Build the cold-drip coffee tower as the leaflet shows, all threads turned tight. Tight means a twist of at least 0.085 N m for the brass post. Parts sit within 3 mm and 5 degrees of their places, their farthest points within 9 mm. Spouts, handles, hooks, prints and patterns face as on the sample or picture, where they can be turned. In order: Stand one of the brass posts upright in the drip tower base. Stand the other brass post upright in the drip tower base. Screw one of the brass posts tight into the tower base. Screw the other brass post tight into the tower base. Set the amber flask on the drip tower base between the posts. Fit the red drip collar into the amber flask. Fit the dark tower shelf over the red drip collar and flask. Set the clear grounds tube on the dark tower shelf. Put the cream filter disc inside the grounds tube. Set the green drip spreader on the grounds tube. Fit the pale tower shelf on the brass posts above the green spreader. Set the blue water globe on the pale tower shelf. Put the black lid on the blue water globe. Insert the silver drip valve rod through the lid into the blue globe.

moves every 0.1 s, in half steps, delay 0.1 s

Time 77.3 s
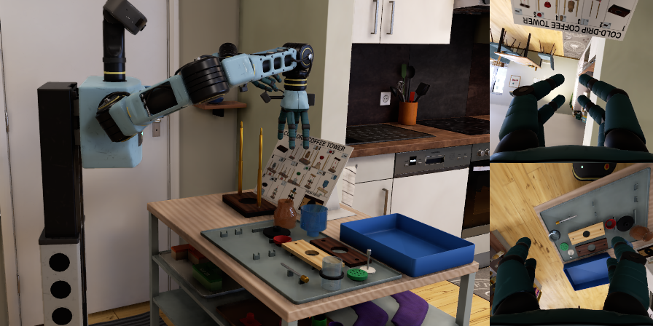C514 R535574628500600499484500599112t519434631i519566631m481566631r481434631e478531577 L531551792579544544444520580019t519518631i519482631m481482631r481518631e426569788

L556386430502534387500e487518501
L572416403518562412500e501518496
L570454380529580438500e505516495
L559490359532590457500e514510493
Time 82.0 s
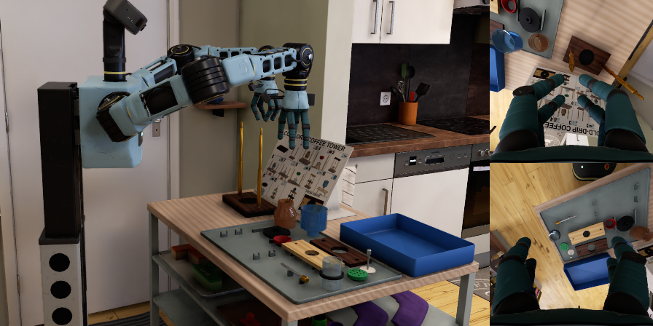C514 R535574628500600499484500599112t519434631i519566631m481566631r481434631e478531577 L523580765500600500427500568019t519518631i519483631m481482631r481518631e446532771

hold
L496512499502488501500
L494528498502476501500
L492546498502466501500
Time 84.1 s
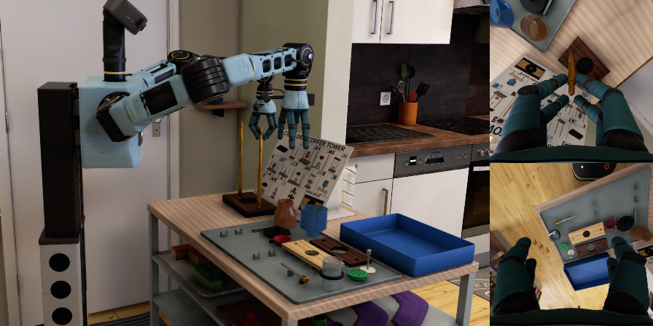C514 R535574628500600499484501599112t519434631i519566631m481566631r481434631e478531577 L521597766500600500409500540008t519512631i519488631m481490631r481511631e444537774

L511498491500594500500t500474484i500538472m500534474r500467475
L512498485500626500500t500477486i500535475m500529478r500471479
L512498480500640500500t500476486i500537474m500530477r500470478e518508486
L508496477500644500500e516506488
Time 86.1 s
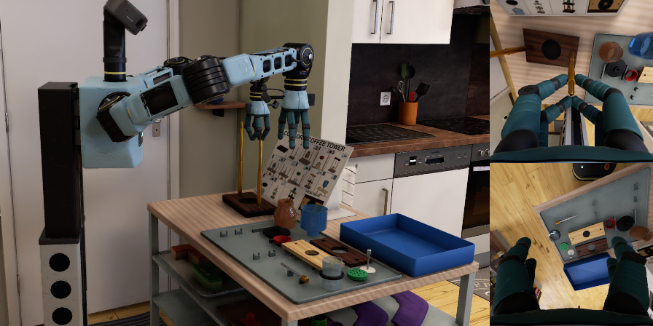C514 R535574628500600499484501599112t519434631i519566631m481566631r481434631e478531577 L515598760500600500544500410005t519510630i519489630m481496628r481505628e441543779

L496496522502646501500
L501496521500646500500
L505496520500646500500
L510496517500644500500
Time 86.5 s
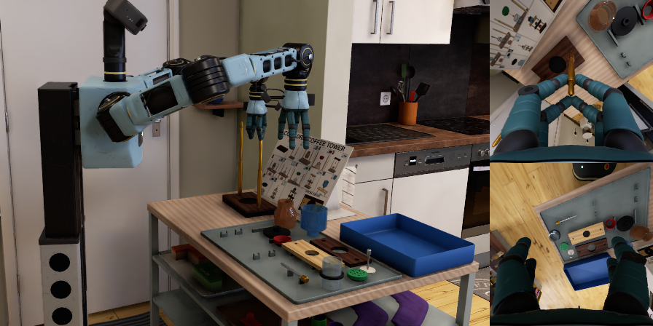C514 R535574628500600499484500599112t519434631i519566631m481566631r481434631e478531577 L515598764500600500463500407005t519510630i519489630m481496628r481505628e440545781

L513496514500644500500e520502489
L516496511500646500500e520500487
L517496507500638500500e521498485
L512496503500600500500
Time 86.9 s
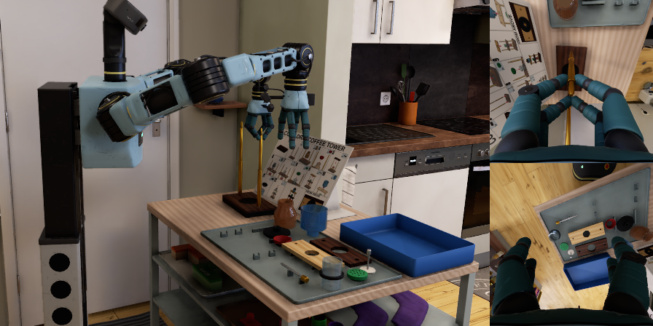C514 R535574628500600499484501599112t519434631i519566631m481566631r481434631e478531577 L518598766500600500407500464005t519510630i519489630m481496628r481505628e441546780

hold
hold
hold
hold
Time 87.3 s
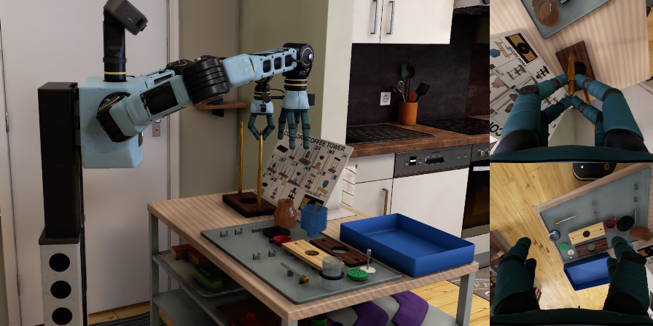C514 R535574628500600499484500599112t519434631i519566631m481566631r481434631e478531577 L519598767500600500400500497005t519510630i519489630m481496628r481505628e443546779

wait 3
L497492497
hold
hold
Lt500482490i501530481m500524484r500476484
L496492499500498500500t500494498i500511496m500509496r500491496
L496492499500494500500t500501500i500499500m500499500r500501500
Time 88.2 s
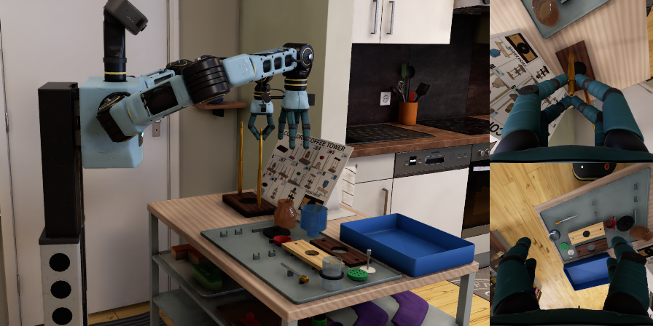C514 R535574628500600499484501599112t519434631i519566631m481566631r481434631e478531577 L519598767500600501400500497005t519511630i519489630m481496628r481506628e443546779

L494494498500482500500t500503500i500497500m500497500r500503500
L486496496501442498500t500503499i500497499m500497499r500503499
L481498493501398498500
L476500489499364498500t500501500m500499500r500501500
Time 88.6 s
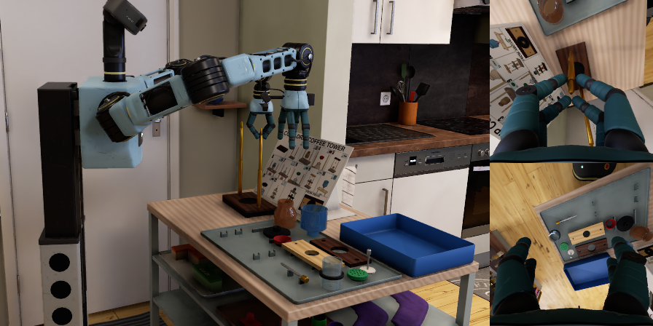C514 R535574628500600500484500599112t519434631i519566631m481566631r481434631e478531577 L518597766500600501402500479012t519514630i519486630m481492628r481509628e442545779

L477500485498350499500i500499500m500497501r500502501
L481500480498346499500t500501501i500498501m500494502r500505502e493490502
L485498477500344500500t500502501m500493502r500506502
L490498475500344500500m500494502r500505502
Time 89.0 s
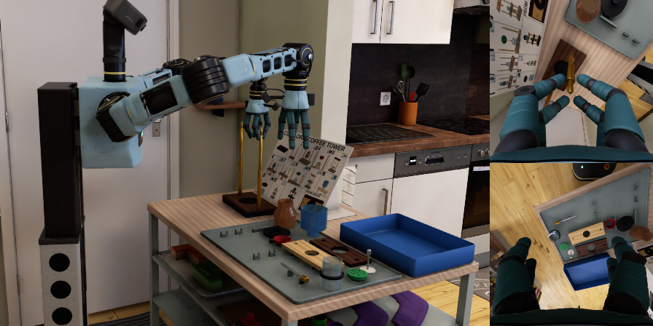C514 R535574628500600499484501599112t519434631i519566631m481566631r481434631e478531577 L515597764500600500451500413015t519516630i519484630m481489629r481512629e440545781

L497498474500344500500m500496502r500504502
L501498473501344498500i500499500m500497501
L507500475501344498500
L510500478501344498500r500501500e519488484
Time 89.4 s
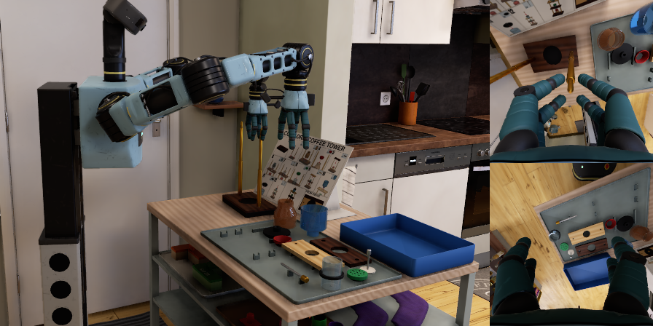C514 R535574628500600499484501599112t519434631i519566631m481566631r481434631e478531577 L515597760500600501537501407017t519517631i519483631m481484631r481516631e440544780

L515498481498344499500t500501500e522488481
L518498486498344499500e522486479
L521498491501344498500e525490478
L523498498501344498500e525490478
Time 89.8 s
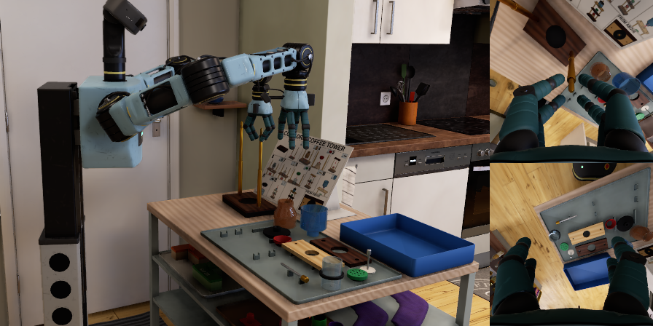C514 R535574628500600499484501599112t519434631i519566631m481566631r481434631e478531577 L518597757500600500596500471018t519518631i519483631m481483631r481517631e443542777

L522498504501344498500e522490479
L520498510500344500500
L517498513500346500500
L514498516501346498500
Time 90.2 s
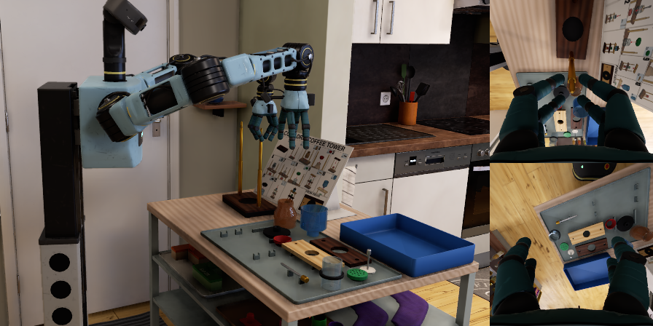C514 R535574628500600499484501599112t519434631i519566631m481566631r481434631e478531577 L522597758500600500583500556019t519518631i519483631m481483631r481517631e446540774

L509500519501344498500
L504500522501344498500
L499498525501344498500e504492495
L493498525500344500500e499488496
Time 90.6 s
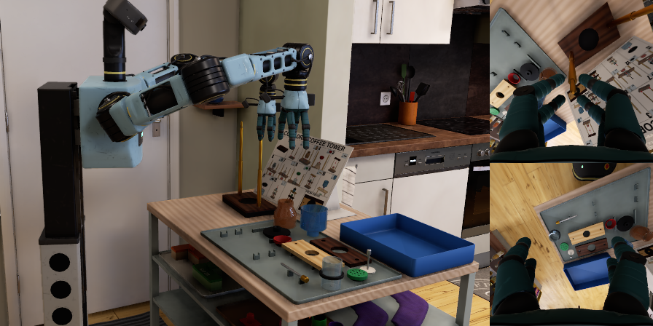C514 R535574628500600499484500599112t519434631i519566631m481566631r481434631e478531577 L524597761500600501509499600019t519518631i519483631m481483631r481517631e447540773

L487498524500344500500
L484498521500344500500
L481498516501354498500
L485498510501394498500
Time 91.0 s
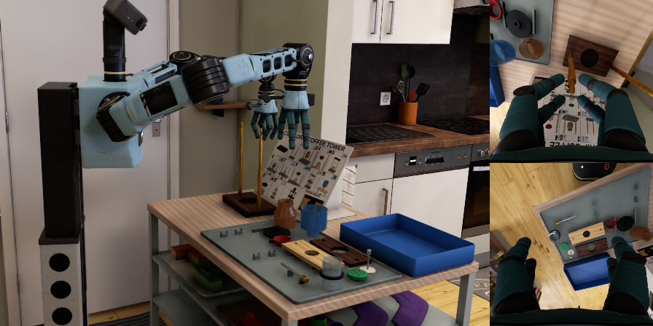C514 R535574628500600500484500599112t519434631i519566631m481566631r481434631e478531577 L522597765500600500428500569019t519518631i519483631m481483631r481517631e446538773

hold
hold
hold
hold
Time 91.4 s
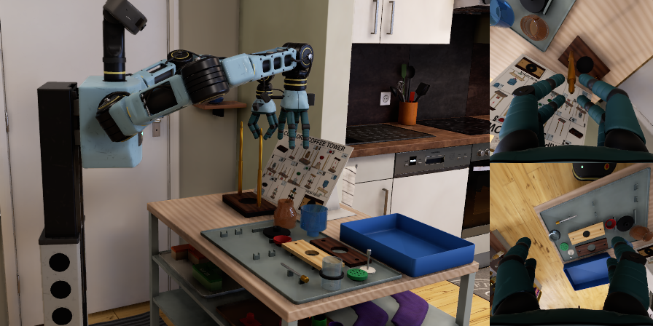C514 R535574628500600499484500599112t519434631i519566631m481566631r481434631e478531577 L521597766500600501408500540019t519518631i519483631m481483631r481517631e444537774

L497500497500500500500
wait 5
L498500499
hold
hold
L498500499500502500500t500496500i500505500m500504500r500496500
L498500499500504500500
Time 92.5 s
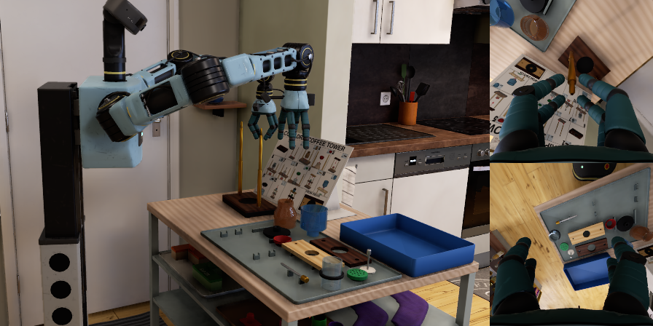C514 R535574628500600499484500599112t519434631i519566631m481566631r481434631e478531577 L521597766500600501408500540018t519518631i519483631m481483631r481517631e444537774

L499500498500506500500t500496500m500504500r500496500
L499498498500506500500t500496500i500504500m500504500r500496500
L499498498500508500500t500495498i500509497m500509497r500491497
L499498498500516500500t500483492i500526486m500526486r500474486
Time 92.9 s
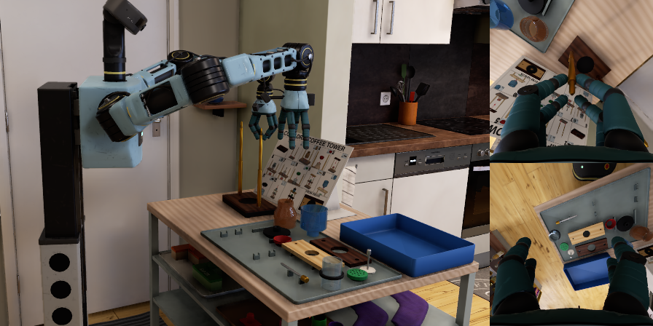C514 R535574628500600499484500599112t519434631i519566631m481566631r481434631e478531577 L521597766500600501410500543009t519513631i519488631m481488631r481512631e445537774

L504498493500554500500t500473483i500539471m500537472r500463472
L509498488500594500500i500539470
L511496484500626500500t499475486i500536474m500530478r500470478
L510496480500640500500t499475486i500537473m500530477r500470477
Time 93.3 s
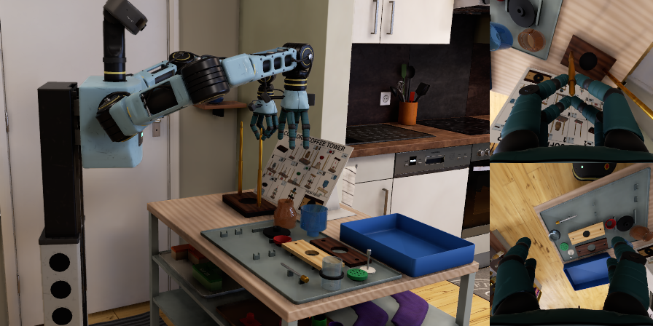C514 R535574628500600499484501599112t519434631i519566631m481566631r481434631e478531577 L522597765500600501429500570005t519511629i519490630m481495628r481505628e445538774

L506496477500644500500t499474484i500539470m500532475r500468475e518506488
L502496476500644500500e515504490
L499496475500644500500e510502492
L494496476500646500500
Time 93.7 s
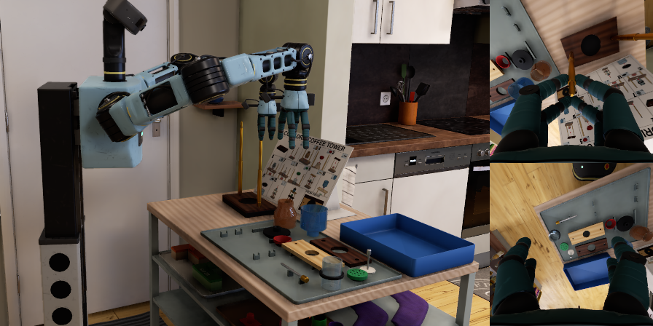C514 R535574628500600499484501599112t519434631i519566631m481566631r481434631e478531577 L524598762500600500502500600005t519511630i519490630m481495628r481505628e447539773

L490496477502646501500
L485496479502646501500
L481496480502644501500
L478496484500644500500
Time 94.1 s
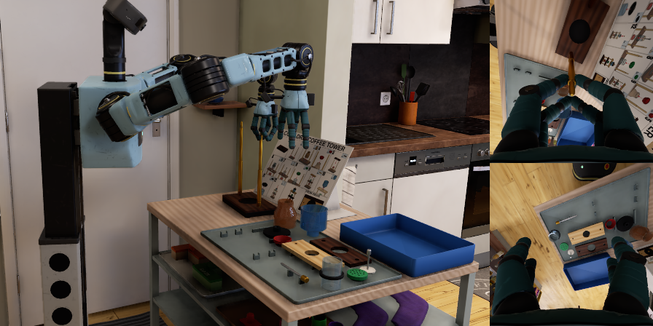C514 R535574628500600499484501599112t519434631i519566631m481566631r481434631e478531577 L522598759500600501576499566005t519511629i519490630m481495628r481505628e447540774

L476496489500644500500
L475496493499646502500e487504511
L474496497499646502500e487502511
L475496501502646501500
